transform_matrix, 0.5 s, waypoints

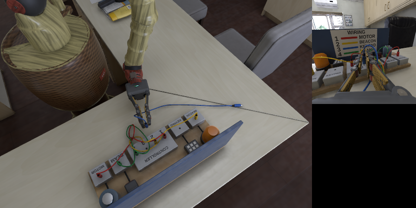R 482 -217 119, 47 -88 1, -88 -47 -2, 11. Base. Camera 634 -512 814, -16 47 -87, 97 24 -5
matrix: -0.017 -0.884 0.468 0.482 -0.003 -0.468 -0.884 -0.217 1.000 -0.016 0.005 0.119; gripper: 0.011
base: 0.000 0.000 0.000

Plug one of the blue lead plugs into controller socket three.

matrix: -0.005 -0.884 0.467 0.494 0.000 -0.467 -0.884 -0.284 1.000 -0.005 0.002 0.099; gripper: 0.000
